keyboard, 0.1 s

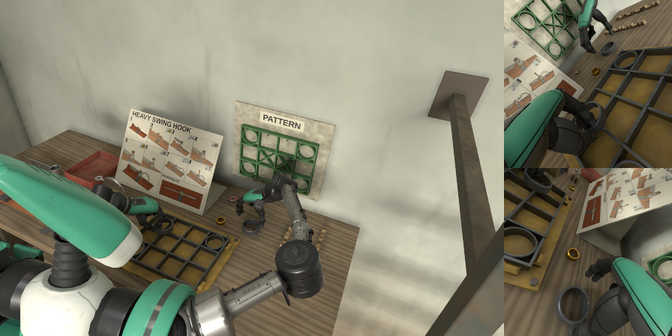R 45 800 840, 0 100 0, -77 0 63, 80, tips 15 -1 124, 24 94 125, 6 94 125, -10 40 66, -21 39 60. L -268 792 768, 13 99 10, -79 17 -59, 0, tips 16 -40 124, 24 -54 125, 9 -54 125, -10 -42 57, -21 -38 54. Base. Camera 851, 4 57 82, 100 -6 0

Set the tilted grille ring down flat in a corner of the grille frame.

L> f2 s1
